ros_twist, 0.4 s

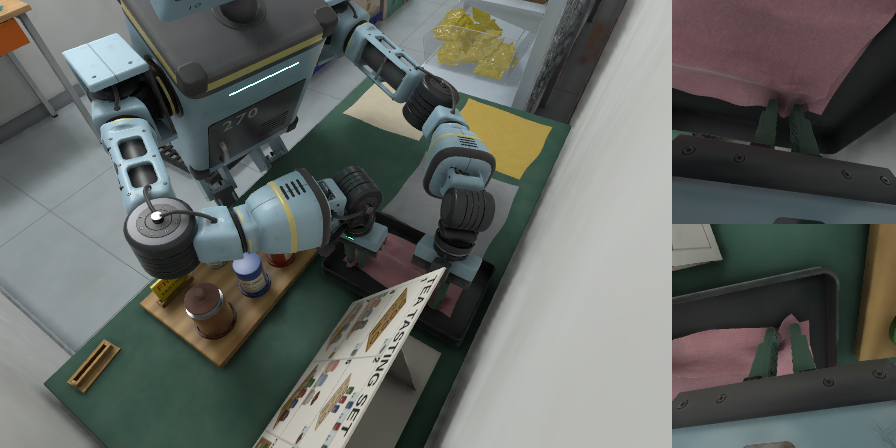R 491 -41 23, 0 0 -100, -95 -32 0, 16. L 657 4 22, 10 -36 -93, 96 27 0, 16. Base. Camera 833 -352 729, -49 38 -78, 65 76 -4

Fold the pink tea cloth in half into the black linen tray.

right_twist: {linear: {x: -0.009, y: -0.003, z: -0.006}, angular: {x: 0.00, y: 0.00, z: 0.00}}
right_gripper: {position: 0.024}
left_twist: {linear: {x: 0.010, y: 0.002, z: 0.000}, angular: {x: 0.00, y: 0.00, z: 0.00}}
left_gripper: {position: 0.025}
cmd_vel: {linear: {x: 0.000, y: 0.000}, angular: {z: 0.000}}
